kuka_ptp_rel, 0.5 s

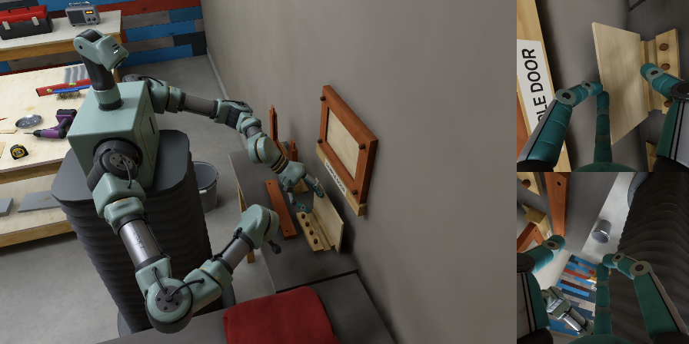R joints 50 65 -57 118 129 -81 -121, 382 -202 969, -7 64 -76, -99 -11 0, 37, tips 0 -62 147, 7 4 147, -8 4 147. L joints 66 7 -78 95 47 -87 130, 608 -118 984, 71 -33 -62, -70 -43 -58, 36, tips 0 62 147, 8 -4 147, -7 -4 147. Torso joints 416. Base. Camera 366 -965 1841, 5 76 -65, 99 -11 -5

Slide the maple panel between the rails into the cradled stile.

R: PTP_REL {A1 -0.09, A2 0.10, A3 0.05, A4 -0.05, A5 0.09, A6 0.03, A7 -0.20}
R: GRIP(36.4)
L: PTP_REL {A1 -0.10, A2 -0.47, A3 0.44, A4 -3.24, A5 -1.07, A6 2.94, A7 -1.71}
L: GRIP(35.7)
